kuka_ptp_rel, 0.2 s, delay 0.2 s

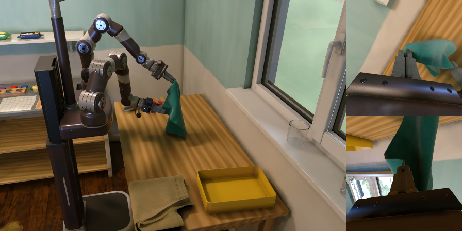R joints -57 39 40 92 78 -71 -13, 448 30 203, 91 -30 -29, 29 95 -7, 3. L joints -14 -5 33 112 1 -13 121, 515 75 373, 77 -19 -61, -63 -39 -67, 6. Torso joints 739. Base. Camera 124 -1555 1074, 21 85 -49, 97 -23 1

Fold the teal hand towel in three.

R: PTP_REL {A1 3.58, A2 -5.71, A3 2.70, A4 6.33, A5 -11.09, A6 -0.06, A7 2.14}
R: GRIP(2.9)
L: PTP_REL {A1 0.71, A2 -0.02, A3 0.57, A4 -0.21, A5 -1.29, A6 -1.99, A7 -0.48}
L: GRIP(7.5)
